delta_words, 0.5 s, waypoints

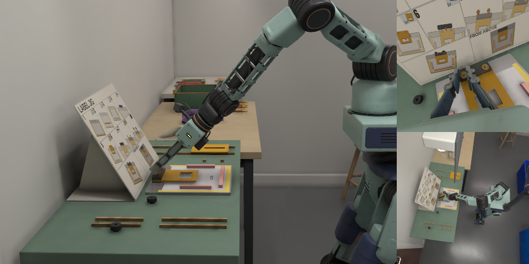R -127 458 1531, -69 71 17, 23 -1 97, 18. Base. Camera 514, 0 23 97, 100 2 0

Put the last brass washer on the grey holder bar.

R down 11 close 18
